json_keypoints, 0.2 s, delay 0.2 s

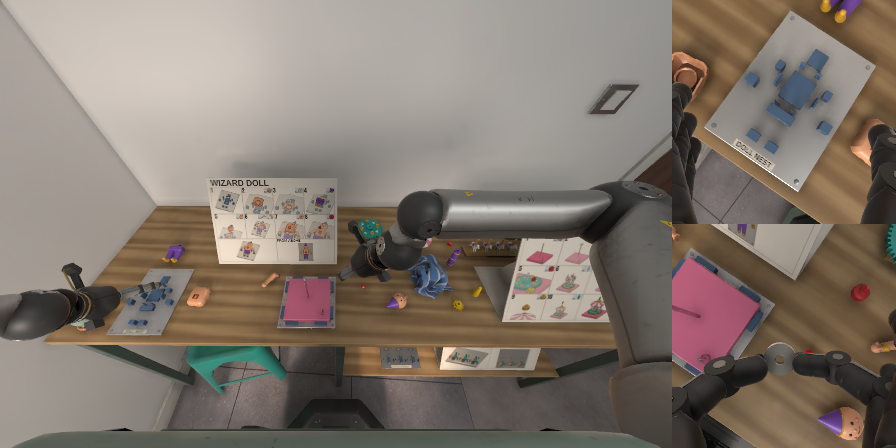R 477 -49 160, 43 26 -87, 61 -79 6, 16, tips 0 -20 129, 23 81 143, 0 13 131, -23 83 143. L 397 557 124, 50 28 -82, 50 -87 0, 126, tips 0 76 145, 23 -74 147, 0 -74 147, -23 -74 147. Base. Head 0 46. Camera 134 0 678, 69 0 -72, 0 -100 0
{"right": {"points": [426.3, -80.8, 264.1, 466.4, -34.8, 159.2, 488.6, -63.5, 161.4], "thumb": [0.0, -20.5, 129.2], "index": [23.0, 81.4, 143.4], "middle": [0.0, 13.5, 131.2], "ring": [-23.0, 83.0, 142.6]}, "left": {"points": [337.4, 523.1, 222.0, 433.7, 493.7, 124.0, 360.9, 620.4, 123.3], "thumb": [0.0, 75.7, 144.9], "index": [23.0, -74.1, 146.5], "middle": [0.0, -74.1, 146.5], "ring": [-23.0, -74.1, 146.5]}, "base": [0.0, 0.0, 0.000], "head": [0.000, 0.802]}

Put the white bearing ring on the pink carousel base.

{"right": {"points": [393.0, -16.4, 284.2, 441.0, 17.6, 179.0, 452.2, -0.5, 180.4], "thumb": [0.0, -15.6, 127.1], "index": [23.0, 78.5, 145.0], "middle": [0.0, 6.9, 127.6], "ring": [-23.0, 78.6, 144.9]}, "left": {"points": [337.2, 524.4, 221.4, 433.5, 494.9, 123.4, 360.7, 621.6, 122.8]}, "base": [0.1, -0.1, 0.000]}
